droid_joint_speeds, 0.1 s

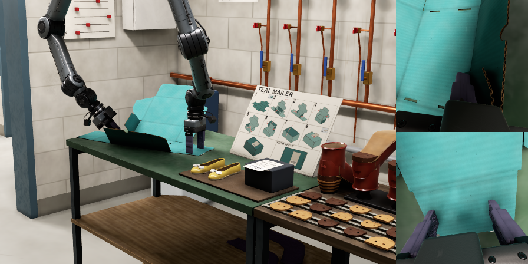R joints 3 26 -49 72 -30 -49 -31, 270 -194 815, 0 0 -100, 96 28 0, 82. L joints -9 36 -86 79 29 -4 -7, 115 102 845, 45 -50 -74, -89 -28 -35, 0. Torso joints 728. Base. Camera -1323 -1802 1405, 69 69 -23, 71 -71 1

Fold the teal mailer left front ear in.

[0.00, 0.00, 0.00, 0.00, 0.00, 0.00, 0.00, 0.12, 0.00, 0.00, 0.00, 0.00, 0.00, 0.00, 0.00, 1.00, 0.000, 0.000, 0.000, 0.00]
